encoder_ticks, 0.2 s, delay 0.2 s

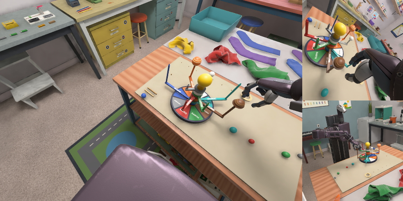R joints 111 54 -107 115 92 -49 15, 477 -109 188, 0 0 -100, 67 74 0, 29, tips 12 20 104, 20 60 105, 5 62 106, -9 33 55, -17 33 50. Torso joints 564. Base. Camera 106 39 515, 43 32 -85, 59 -80 0
3306,2667,835,3362,3097,1487,2215,29,12,20,104,20,60,105,5,62,106,-9,33,55,-17,33,50,564,0,0,2048

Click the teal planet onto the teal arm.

3196,2744,781,3394,2972,1583,2192,39,12,14,104,20,66,105,5,66,105,-9,33,55,-17,33,50,566,0,0,2048
